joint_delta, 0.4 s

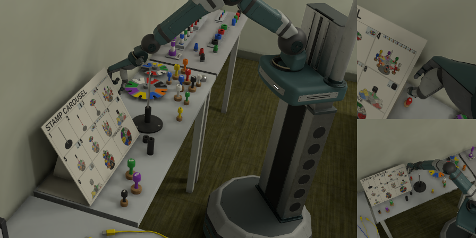R joints 10 50 83 6 31, 764 -92 171, 19 28 -94, 83 -56 0, 17, tips 15 25 124, 15 69 126, 7 44 74. Torso joints 702. Base. Camera 1073 1408 1071, -31 -77 -55, -95 31 9

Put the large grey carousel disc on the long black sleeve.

R485514473514502500t500501500i500500500m500500500 B500500500
